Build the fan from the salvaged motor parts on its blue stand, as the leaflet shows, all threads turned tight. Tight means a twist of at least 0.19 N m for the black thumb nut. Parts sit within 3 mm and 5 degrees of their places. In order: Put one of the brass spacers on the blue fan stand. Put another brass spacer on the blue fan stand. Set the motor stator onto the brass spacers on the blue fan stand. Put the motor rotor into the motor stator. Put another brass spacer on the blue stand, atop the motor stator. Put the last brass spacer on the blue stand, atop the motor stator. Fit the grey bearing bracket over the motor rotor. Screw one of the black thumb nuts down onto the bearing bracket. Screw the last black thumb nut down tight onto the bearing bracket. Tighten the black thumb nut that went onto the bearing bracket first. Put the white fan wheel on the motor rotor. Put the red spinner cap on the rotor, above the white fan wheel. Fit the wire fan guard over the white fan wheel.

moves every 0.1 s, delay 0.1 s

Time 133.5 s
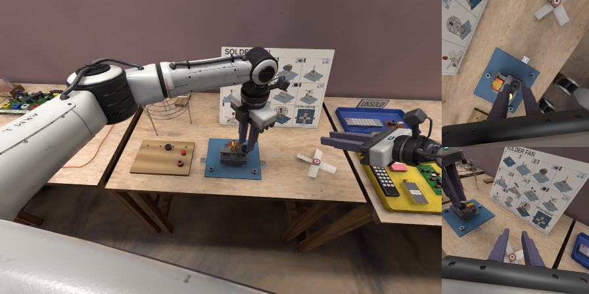C551 R583609347456557569585500553032e622577226 L520617344500600500564500423029e450548316 E513551

L500501500500446500500e500501500
L501500500500446500500
L501500500500446500500
L500500500500446500500
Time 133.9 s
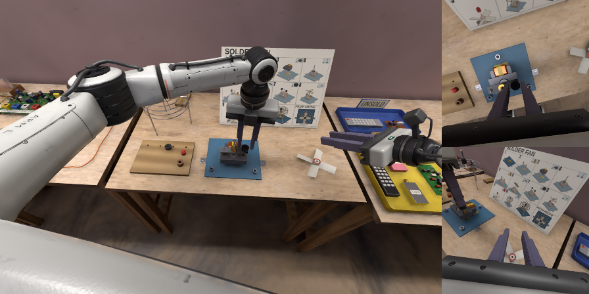C551 R583609347456557569585500553032e622577226 L520616344500600500600500492029e450549316 E513551

L499501500500447500500
L500500500500447500500e501501500
L500500500500446500500
L500500500500446500500
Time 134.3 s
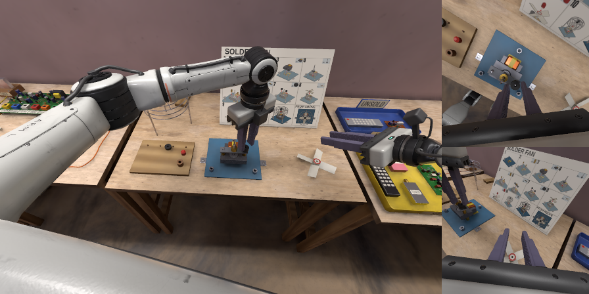C551 R583608347456557569585500553032e622576226 L520616344500600500575500566029e450550316 E513551

L500500500500446500500
L500500500499446500500
L500500500499446500500e501503499
L500500500500446500500
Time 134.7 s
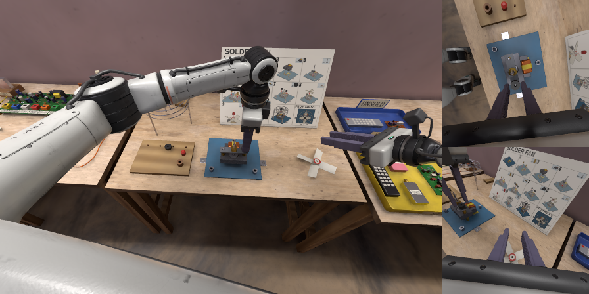C551 R583608347456557569585500553032e622576226 L520616344500600500503500600029e450553315 E513551

L500500500500447501500
L500501500500447500500
L500500500500446500500
L500500500500446500500e501503499
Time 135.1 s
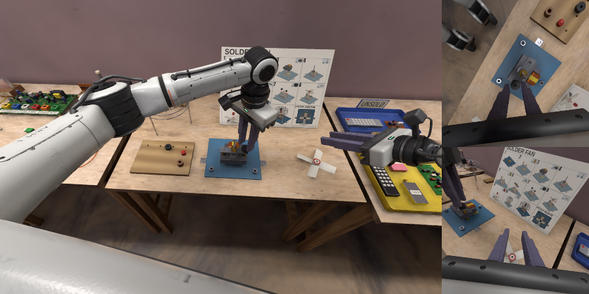C551 R583609347456557569585500553032e622577226 L520617344500600500423500564029e451556314 E513551

L500500500500446500500
L500500500500446500500
L500500499500446500500
L500500500500446500500
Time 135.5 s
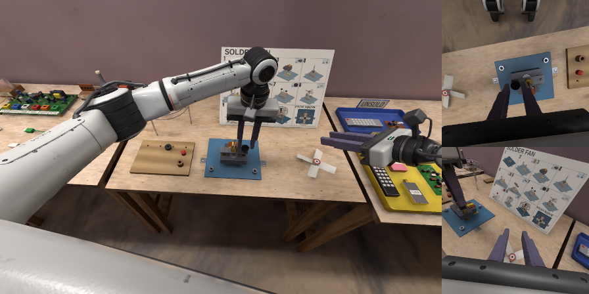C551 R583609347456557569585500553032e622577226 L520617344500600500401500488029e452558313 E513551

L500500500500447500500e502506498
L500500500500447500500
L500502500500450500500
L500509500500468500500
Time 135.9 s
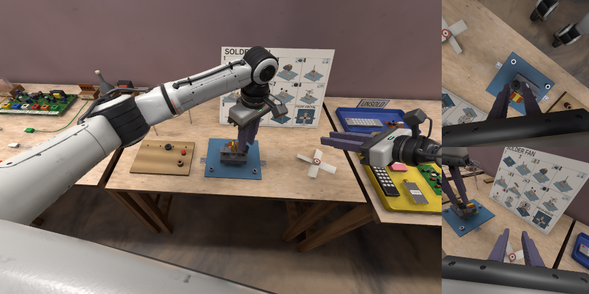C551 R583609347456557569585500553032e622577226 L520616344500600500440500420029e453561312 E513551

L500514500
L500511500e498501500
Le498498501
hold
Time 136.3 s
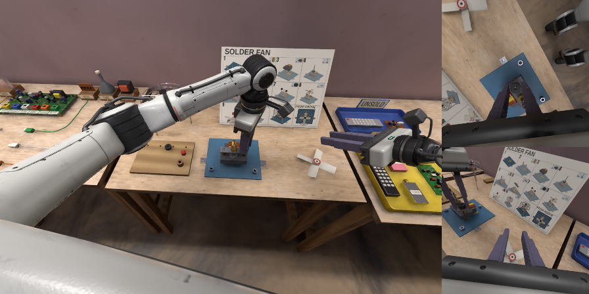C551 R583609347456557569585500553032e622577226 L520621344500600500455500410029e453563312 E513551

L500500500500500500486
hold
hold
hold
hold
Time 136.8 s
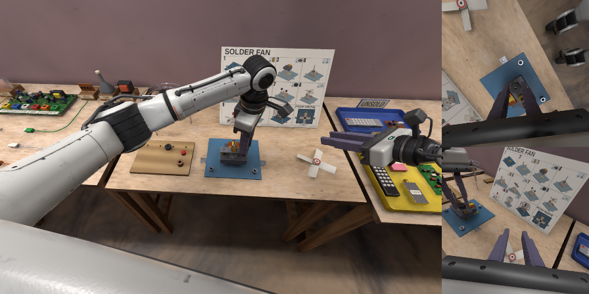C551 R583609347456557569585500553032e622576226 L520621344500600500455500410026e453563312 E513551

hold
L500500500500504499500
L500500500500522499500
L500500500500542500500
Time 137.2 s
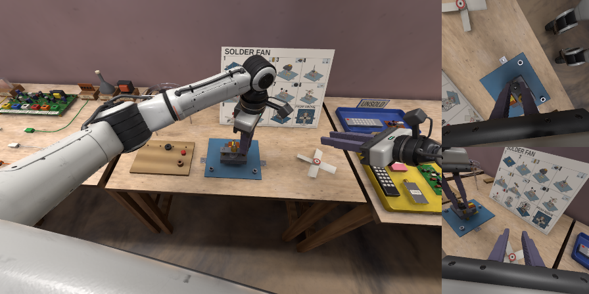C551 R583609347456557569585500553032e622577226 L520621344500600500450500414024e452563312 E513551

L500500500500552500500
L500500500500554500500
L500500500500554500500e498491503
L501500500500554500500
